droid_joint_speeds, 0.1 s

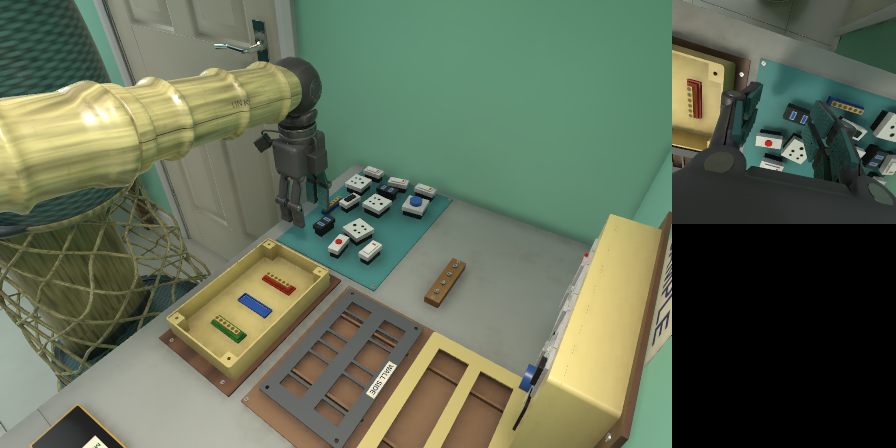R joints 100 24 76 112 -85 -78 -79, 623 58 855, 0 -1 -100, 26 96 -1, 60. Torso joints 562. Camera 924 -485 1321, -31 70 -64, 93 37 -4

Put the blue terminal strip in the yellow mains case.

[-0.08, -0.45, 0.07, -0.31, 0.02, -0.02, 0.15, 0.46, 0.006]
